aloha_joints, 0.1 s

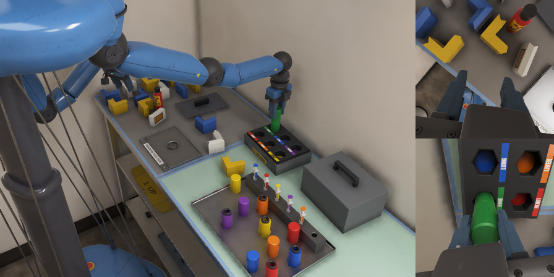R joints 29 54 31 1 -86 84, 630 -520 138, 0 1 -100, -92 39 0, 36. L joints -20 4 120 -7 -105 17, 482 95 182, 34 0 -94, 0 -100 0, 50. Torso joints 800. Base. Camera -708 -937 1104, 69 38 -62, 46 -89 -3
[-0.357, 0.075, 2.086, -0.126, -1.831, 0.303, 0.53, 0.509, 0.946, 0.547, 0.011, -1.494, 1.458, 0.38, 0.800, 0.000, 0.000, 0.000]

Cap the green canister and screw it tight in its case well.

[-0.357, 0.075, 2.087, -0.126, -1.832, 0.303, 0.53, 0.510, 0.944, 0.549, 0.010, -1.495, 1.451, 0.53, 0.800, 0.000, 0.000, 0.000]
